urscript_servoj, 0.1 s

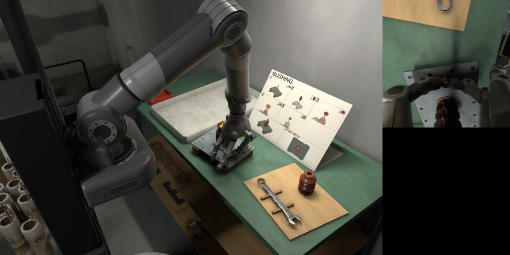R joints 10 54 28 108 -58 36 -141, 551 115 71, -1 0 -100, -100 -7 1, 13, tips 0 -20 158, 30 103 173, 0 16 160, -30 95 176. Torso joints 888. Base. Camera 12 -686 885, 32 75 -58, 90 -44 -6
servoj([0.1807, 0.9461, 0.4963, 1.8873, -1.0125, 0.6308, -2.4687])
rq_move(233)
set_thumb([0.000, -0.020, 0.158])
set_index([0.030, 0.103, 0.173])
set_middle([0.000, 0.016, 0.160])
set_ring([-0.030, 0.095, 0.176])
set_torso([0.888])
set_base([0.000, 0.000, 0.0000])

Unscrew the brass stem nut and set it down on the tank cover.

servoj([0.1617, 0.9684, 0.4733, 1.8807, -1.0279, 0.5986, -2.4327])
rq_move(255)
set_thumb([0.000, -0.011, 0.153])
set_index([0.030, 0.108, 0.170])
set_middle([0.000, 0.002, 0.152])
set_base([0.000, 0.000, -0.0003])
